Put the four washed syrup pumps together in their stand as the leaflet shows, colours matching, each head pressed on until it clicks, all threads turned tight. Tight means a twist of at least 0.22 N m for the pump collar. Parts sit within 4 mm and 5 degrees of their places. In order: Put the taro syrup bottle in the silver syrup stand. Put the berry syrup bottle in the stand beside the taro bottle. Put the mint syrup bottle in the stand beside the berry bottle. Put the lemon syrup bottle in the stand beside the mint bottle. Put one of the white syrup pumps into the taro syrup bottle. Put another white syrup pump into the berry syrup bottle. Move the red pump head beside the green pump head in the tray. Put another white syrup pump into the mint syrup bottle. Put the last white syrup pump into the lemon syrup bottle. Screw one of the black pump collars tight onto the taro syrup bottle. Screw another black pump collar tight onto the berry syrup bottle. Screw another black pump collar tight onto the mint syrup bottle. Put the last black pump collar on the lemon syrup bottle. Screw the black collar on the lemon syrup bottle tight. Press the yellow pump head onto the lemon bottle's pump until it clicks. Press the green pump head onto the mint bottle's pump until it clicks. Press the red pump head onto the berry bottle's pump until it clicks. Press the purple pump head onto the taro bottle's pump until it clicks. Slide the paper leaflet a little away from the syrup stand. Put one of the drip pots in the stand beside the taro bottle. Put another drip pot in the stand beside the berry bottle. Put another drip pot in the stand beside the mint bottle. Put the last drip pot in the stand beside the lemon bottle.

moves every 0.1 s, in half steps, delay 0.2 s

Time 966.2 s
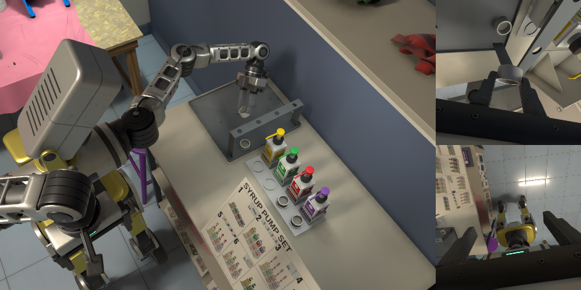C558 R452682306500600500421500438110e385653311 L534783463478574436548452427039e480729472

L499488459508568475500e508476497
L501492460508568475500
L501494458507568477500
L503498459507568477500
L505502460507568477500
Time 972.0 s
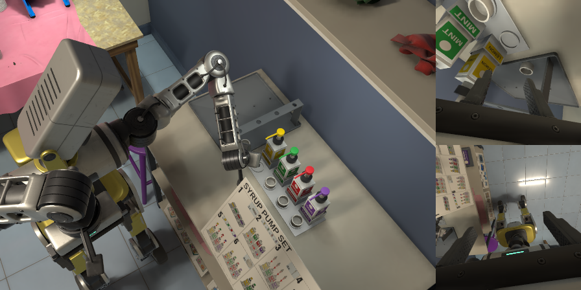C558 R452683306500600500421500438110e385653311 L540797427532577555406521525054e505721458

L478470529487432504500e477506518
L479470527487432504500
Re501500498 L478474529487430504500e479492514
L479476532488430505500e477476513
L481480533488432505500e482466509
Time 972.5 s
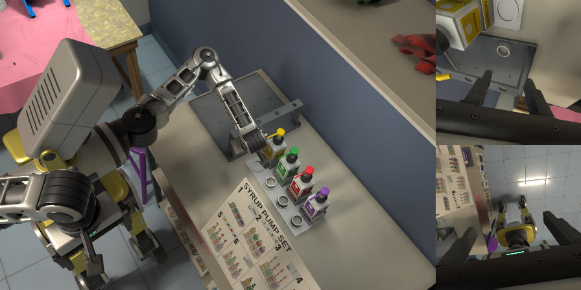C558 R452683306500600500421500438110e385653311 L534788435494586551410517461054e498722463

L483482534487432507500e478470511
L483488534487430507500e476474512
L484492535487430507500
L486496536489432508500
L487498534489432508500
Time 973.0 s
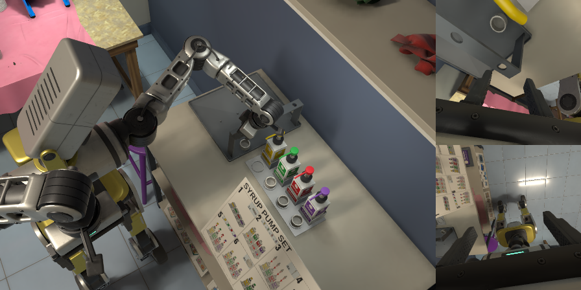C558 R452683306500600500421500438110e385653311 L529784444462589526452505412054e492715466

L487500534489432508500
L489502535487430507500
L492504534487430507500e470514514
L491508534489432508500
L494512533491432509500
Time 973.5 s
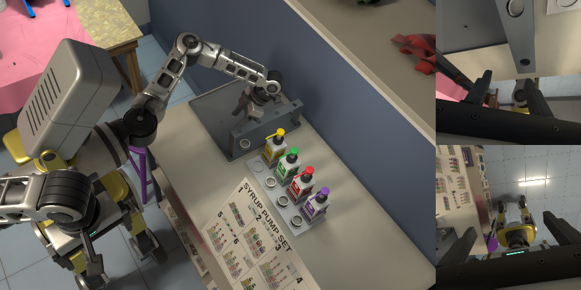C558 R452683306500600500421500438110e385653311 L526784453451586487515493401054e485715470

L497514532491432509500
L501520530491430509500
L504528527491430509500
L509534522493432510500
L514538516494432508500e469538507
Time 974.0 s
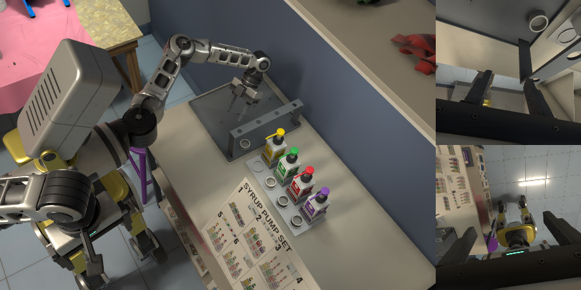C558 R452682306500600500421500438110e385653311 L525788461465580451572489431054e479720472

L518542509494430508500e462546508
L522546505493430510500
L526550502493430510500
L528552499494432508500
L526552493492438507500
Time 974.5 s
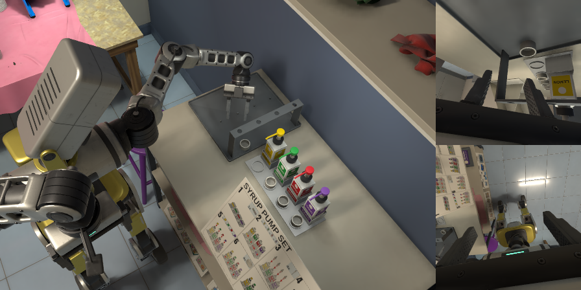C558 R452683306500600500421500438110e385653311 L530799464497574432599494489054e471730474

L523548490493450505500
L519538485498470504500
L512528481
L505516487500498500500
hold
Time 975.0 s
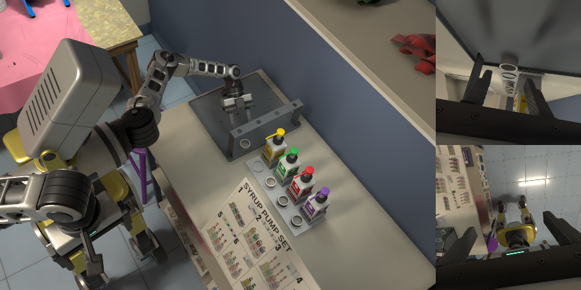C558 R452682306500600500421500438110e385653311 L536811462523571433595500533054e464738474

L500500500
hold
L501500498
L504510488
L507524477
L511532470
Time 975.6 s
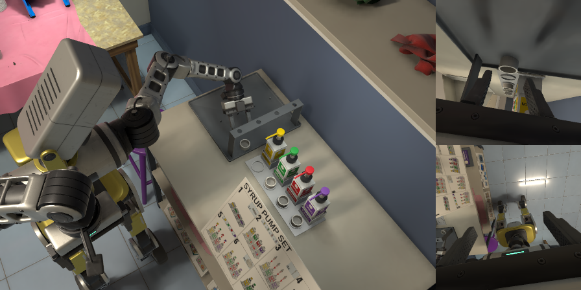C558 R452683306500600500421500438110e385653311 L536812460523571433594500533054e464740474

L512532468
L509526473
L506520480
L503512490
L502504496
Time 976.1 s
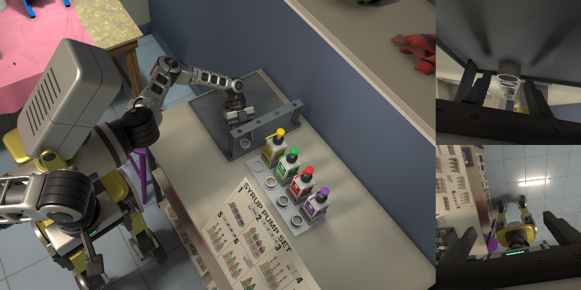C558 R452683306500600500421500438110e385653311 L539819453523571433595500533054e467744472

hold
hold
L500500500500500500460
L500500500500500500460
L500500500500500500460
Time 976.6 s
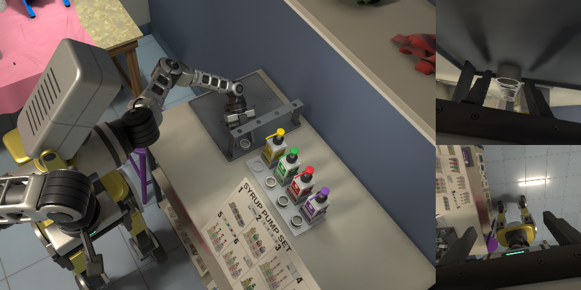C558 R452683306500600500421500438110e385653311 L539821452523571433595500533054e467745472

L500500500500500500490
L500500500500500500490
L500500500500500500490
L499498502
L499484502
L496470503500504500500
L486456509502518496500
L476446517503534495500
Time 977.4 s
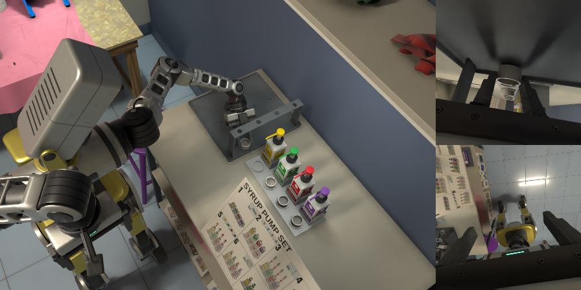C558 R452683306500600500421500438110e385653311 L539819452523571433595500532039e467744472

L467444525505550494500
L460446529508562493500
L461448527510570494500
L463452524510572494500
L467456517510572494500
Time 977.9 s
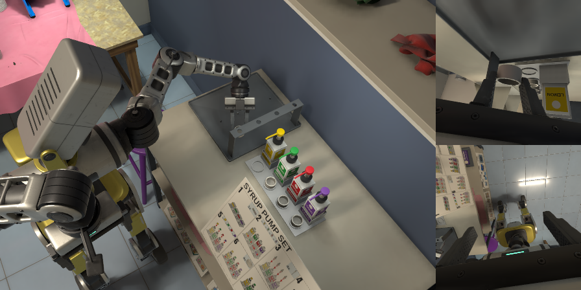C558 R452683306500600500421500438110e385653311 L531805458499574433599494492039e469735474

L471456512510572494500
L478456507508572493500
L485456499508570493500
L491458491509570491500
L495460484509570491500
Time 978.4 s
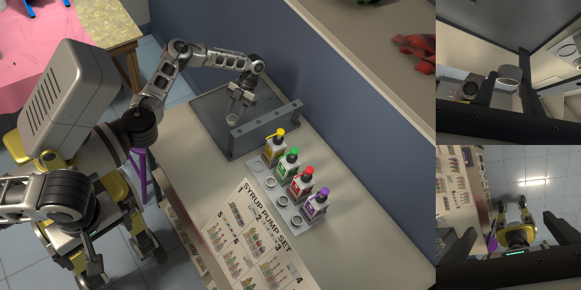C558 R452683306500600500421500438110e385653311 L524793462465581452572491431039e476725473

L501462476507570490500
L508466472507570490500e521466490
L512472468507570490500e527462487
L515478463507570490500
L519484458507570490500
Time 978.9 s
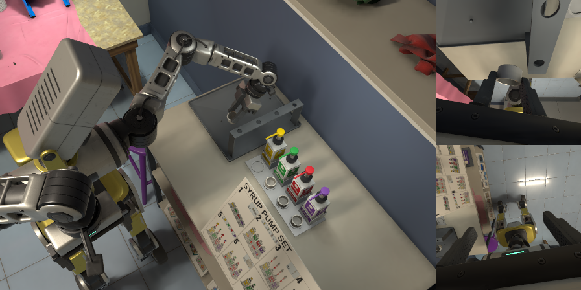C558 R452683306500600500421500438110e385653311 L524782456452587488514494401039e480716472

L520490456508570493500
L523496456510570494500
L526500455510570494500
L526506455509570496500
L527514457511570497500e537514481
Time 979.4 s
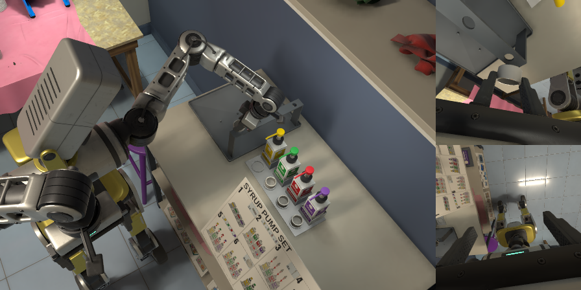C558 R452683306500600500421500438110e385653311 L529779445463590524451503413039e488712468

L526526462511570497500
L524536467513570497500
L522546475514570498500
L524554481513570500500
L526562489515568501500
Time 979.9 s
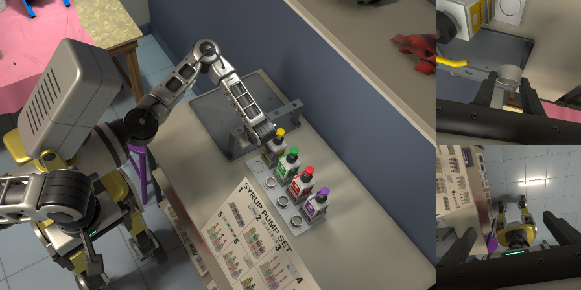C558 R452682306500600500421500438110e385653311 L536786435491586550408512462039e499714462

L529566492517568502500
L531566493517568502500
L535568493518568505500
L536568492520566506500
L536564492521560504500
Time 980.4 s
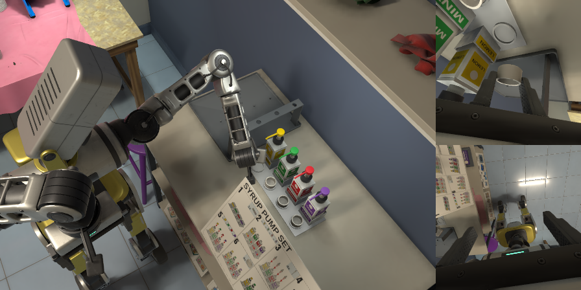C558 R452683306500600500421500438110e385653311 L543803432524578558404510526039e507717455

L528552494517546502500
L518538496512530502500
L510520498506516501500
hold
hold
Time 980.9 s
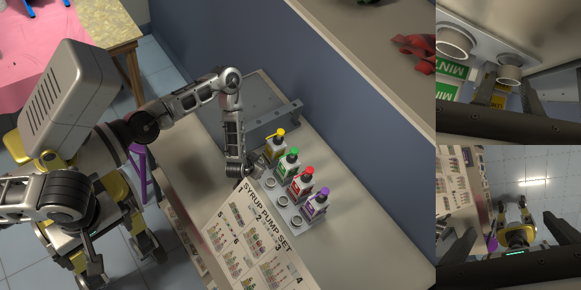C558 R452682306500600500421500438110e385653311 L551817430546571554424500565039e514724448

hold
hold
L500506500
L500514500
L500518500
L500516500
